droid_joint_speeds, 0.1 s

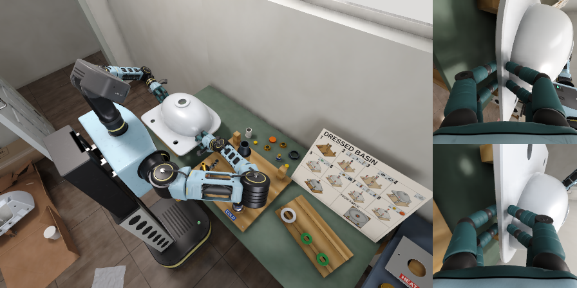R joints 87 53 -119 122 -45 17 108, 362 2 121, -1 85 -53, 0 53 85, 10, tips 19 -15 131, 19 11 129, -19 10 128, -19 -15 131. L joints 85 79 -119 71 -17 84 -123, 404 384 116, 1 -89 -46, 2 -46 89, 8, tips 19 8 127, 19 -17 131, -19 -16 132, -19 9 128. Torso joints 671. Base. Camera 22 -597 1013, 35 47 -81, 74 -67 -7

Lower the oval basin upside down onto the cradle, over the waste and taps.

[0.90, 0.17, 0.04, 0.31, 0.17, 0.37, 0.63, 1.00, 0.000, 0.000, 0.000, 0.000, 0.000, 0.000, 0.000, 0.000, 0.000, 0.000, 0.000, 0.000, 0.45, 0.34, 0.50, 0.36, -0.33, 0.34, 0.85, 1.00, 0.000, 0.000, 0.000, 0.000, 0.000, 0.000, 0.000, 0.000, 0.000, 0.000, 0.000, 0.000, 0.000, 0.000, 0.000, 0.00]
